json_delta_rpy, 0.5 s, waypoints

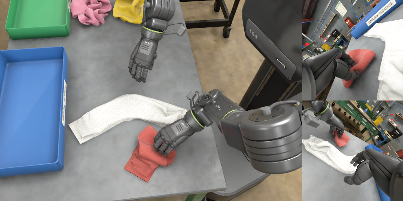R 408 -164 921, 0 0 -100, 79 61 0, 40, tips 13 13 104, 17 66 105, 4 66 106, -10 66 102, -23 68 92. L 458 39 841, 31 0 -95, -95 0 -31, 15, tips 13 -26 105, 18 -53 106, 3 -52 106, -11 -47 103, -24 -48 92. Base. Camera 660 309 1626, -26 -46 -85, -89 46 3

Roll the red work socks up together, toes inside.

{"right": {"position": {"x": 0.5, "y": -0.3, "z": -0.2}, "thumb": {"thumb_x": 0.1, "thumb_y": -0.7, "thumb_z": 0.0}, "little": {"little_x": 0.1, "little_y": 0.1, "little_z": 0.0}}, "left": {"position": {"x": 2.2, "y": 1.0, "z": -5.6}, "rotation": {"roll": 0.0, "pitch": 0.5, "yaw": 0.1}, "grip": 0.00, "thumb": {"thumb_x": 0.3, "thumb_y": -10.3, "thumb_z": -2.4}, "index": {"index_x": -0.8, "index_y": 10.2, "index_z": -2.4}, "middle": {"middle_x": 0.0, "middle_y": 3.3, "middle_z": -1.5}, "ring": {"ring_x": 0.7, "ring_y": 3.6, "ring_z": -0.9}, "little": {"little_x": 0.8, "little_y": 3.1, "little_z": 0.1}}}
